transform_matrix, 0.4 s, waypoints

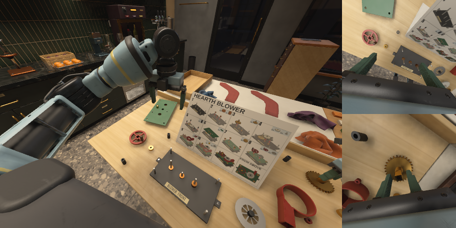R 595 -516 54, 0 0 -100, 44 -90 0, 38. L 529 179 296, -1 0 -100, 0 -100 0, 110. Base. Camera 183 30 561, 71 27 -65, 36 -93 0
right matrix: 0.900 0.436 0.004 0.595 0.436 -0.900 -0.002 -0.516 0.003 0.003 -1.000 0.054; gripper: 0.038
left matrix: 1.000 0.002 -0.005 0.529 0.002 -1.000 -0.001 0.179 -0.005 0.001 -1.000 0.296; gripper: 0.110
base: 0.000 0.000 0.000

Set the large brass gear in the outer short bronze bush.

right matrix: 0.899 0.438 0.004 0.595 0.438 -0.899 -0.002 -0.516 0.003 0.004 -1.000 0.047; gripper: 0.000
